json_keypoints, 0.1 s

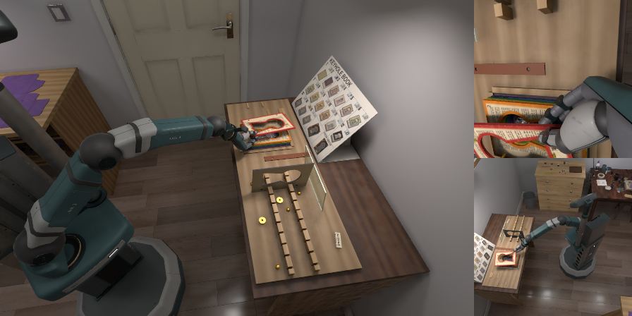R 236 772 104, 4 98 -22, 18 -22 -96, 0, tips 15 39 125, 24 54 125, 7 53 125. Base. Camera 648 197 811, -42 47 -77, 76 65 -2
{"arm": {"points": [230.8, 655.4, 129.8, 234.1, 774.6, 113.3, 237.7, 770.2, 94.1], "thumb": [14.8, 39.0, 124.6], "index": [23.8, 54.1, 125.2], "middle": [7.4, 53.1, 125.3]}, "base": [0.0, 0.0, 0.000]}

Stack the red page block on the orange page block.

{"arm": {"points": [230.4, 653.5, 129.8, 233.4, 772.8, 113.2, 237.0, 768.3, 94.0], "thumb": [16.2, 58.7, 116.9], "index": [21.9, 46.0, 122.0], "middle": [5.7, 43.0, 120.1]}, "base": [-0.1, 0.0, 0.000]}
